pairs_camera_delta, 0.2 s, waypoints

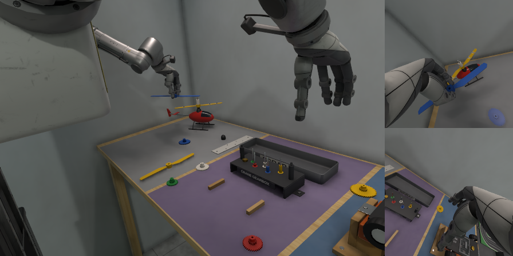R 242 -44 478, 12 93 34, 83 -28 49, 104, tips 9 -10 133, 25 112 135, 7 113 135, -11 113 131. L -81 -152 1095, 12 93 35, -37 37 -86, 14, tips 16 -35 134, 25 -66 135, 7 -65 135, -11 -47 60. Base. Camera 424, -12 -93 -34

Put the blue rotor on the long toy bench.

R: position x=+0 y=+0 z=+0 rotation rx=+0.0 ry=+0.0 rz=-0.1 | L: position x=-37 y=+31 z=-24 rotation rx=+0.2 ry=+4.6 rz=+2.1 grip=-14 thumb thumb_x=+0 thumb_y=-10 thumb_z=-3 index index_x=-1 index_y=+5 index_z=-1 middle middle_x=+0 middle_y=+5 middle_z=-2 ring ring_x=+0 ring_y=+0 ring_z=+0 | base forward=+0 left=+0 turn_left=+0.0
